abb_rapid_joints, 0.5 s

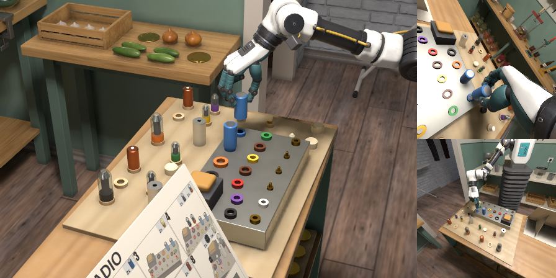R joints 20 36 89 45 -73 -15, 518 -416 163, 1 0 -100, 97 24 1, 24, tips 15 27 124, 24 67 125, 7 66 125, -10 43 56, -22 42 51. Torso joints 458. Base. Camera 632 897 882, -2 -84 -53, -100 3 0
MoveAbsJ [20.0,35.6,88.9,44.5,-73.2,-14.5], vmax, fine, tool0;
g_MoveTo 24.5;
Set_thumb [15.2,27.1,124.0];
Set_index [24.2,67.0,125.2];
Set_middle [6.6,66.1,125.1];
Set_ring [-10.1,43.1,55.7];
Set_little [-22.0,41.9,50.9];
Set_torso [458.1];
Set_base [0.0,0.0,0.0];

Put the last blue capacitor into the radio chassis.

MoveAbsJ [19.7,35.8,89.6,44.4,-73.3,-14.1], vmax, fine, tool0;
g_MoveTo 9.5;
Set_thumb [17.2,44.1,120.0];
Set_index [22.8,58.3,123.0];
Set_middle [6.3,58.4,122.3];
Set_ring [-10.2,43.4,55.5];
Set_little [-21.6,41.9,51.0];
Set_base [-3.7,1.3,-0.1];
